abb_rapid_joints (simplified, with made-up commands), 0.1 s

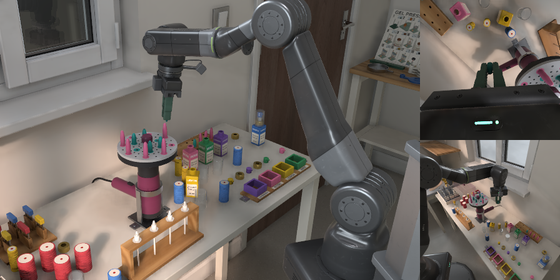R joints -40 40 59 5 77 -52, 550 354 250, 0 11 -99, -100 -2 0, 11. Torso joints 424. Base. Camera -715 583 831, 85 -24 -46, -26 -96 2
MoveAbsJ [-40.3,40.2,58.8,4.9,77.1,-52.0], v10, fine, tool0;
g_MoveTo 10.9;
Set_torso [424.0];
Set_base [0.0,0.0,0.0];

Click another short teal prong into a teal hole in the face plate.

MoveAbsJ [-45.0,37.1,60.2,4.6,78.7,-48.6], v400, fine, tool0;
g_MoveTo 0.0;
